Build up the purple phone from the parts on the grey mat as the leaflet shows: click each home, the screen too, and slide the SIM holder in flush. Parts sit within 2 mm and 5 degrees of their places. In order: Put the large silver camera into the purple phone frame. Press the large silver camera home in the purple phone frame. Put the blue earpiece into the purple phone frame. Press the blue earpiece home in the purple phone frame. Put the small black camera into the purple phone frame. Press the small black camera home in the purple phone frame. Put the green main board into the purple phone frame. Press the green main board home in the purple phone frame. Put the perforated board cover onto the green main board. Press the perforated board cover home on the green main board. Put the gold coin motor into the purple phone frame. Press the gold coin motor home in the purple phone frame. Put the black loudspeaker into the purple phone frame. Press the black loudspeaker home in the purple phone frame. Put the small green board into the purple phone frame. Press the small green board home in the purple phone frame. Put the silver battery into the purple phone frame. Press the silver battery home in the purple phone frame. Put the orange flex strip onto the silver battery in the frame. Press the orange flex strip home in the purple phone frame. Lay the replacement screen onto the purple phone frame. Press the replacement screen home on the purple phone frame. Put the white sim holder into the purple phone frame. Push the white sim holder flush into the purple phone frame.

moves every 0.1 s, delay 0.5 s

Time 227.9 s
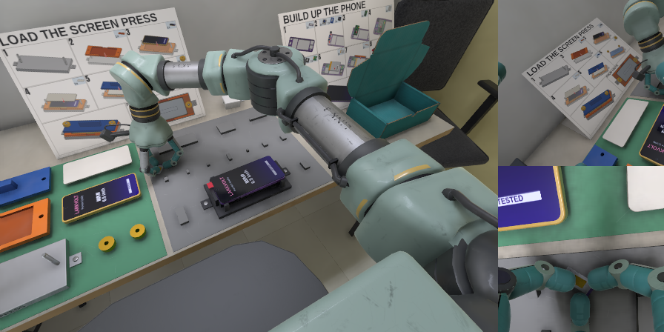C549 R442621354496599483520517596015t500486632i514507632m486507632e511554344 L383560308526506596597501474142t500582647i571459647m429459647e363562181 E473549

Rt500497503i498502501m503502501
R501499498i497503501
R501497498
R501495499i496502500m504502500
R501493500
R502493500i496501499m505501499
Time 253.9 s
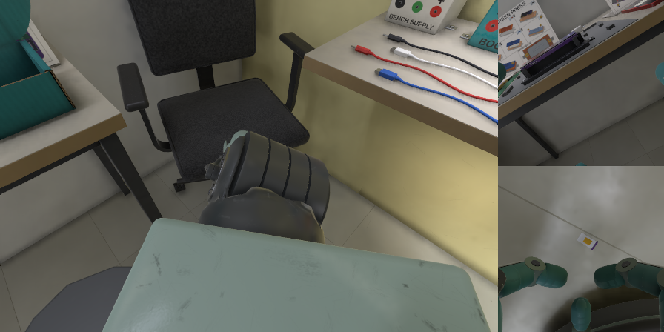C550 R497734322500600500567500426028t500478633i518511632m481511632e495613353 L367560185438506578579501562142t500582647i571459647m429459647e456562093 E420550

R504530501
R504530501500502501500
R504527500
R503523501500502501500
R502515501500501500500
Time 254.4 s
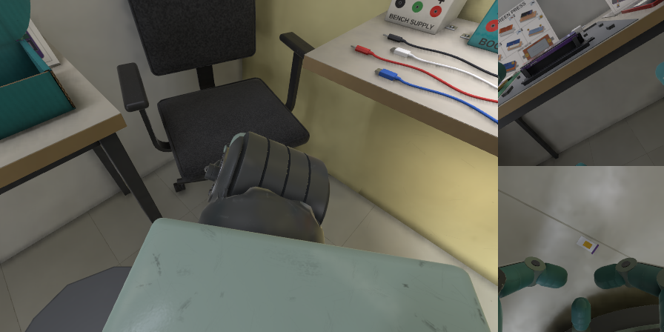C550 R497739322501600500566500425028t500478633i518511632m481511632e496617349 L368560185438506578579501562142t500582647i571459647m429459647e456562093 E420550

hold
hold
hold
hold
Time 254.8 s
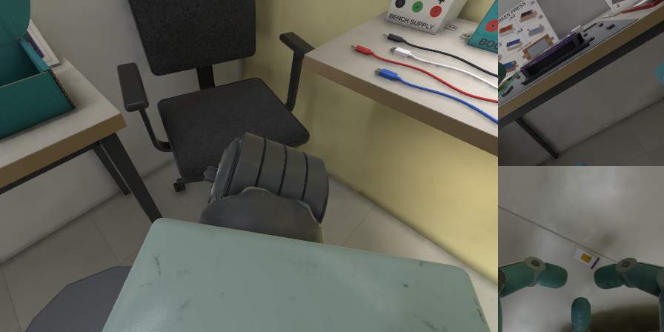C550 R498749322500600500565500424028t500478633i518511632m481511632e497624342 L368560185438506578579501562142t500582647i571459647m429459647e456562093 E420550

hold
hold
R500500500
hold
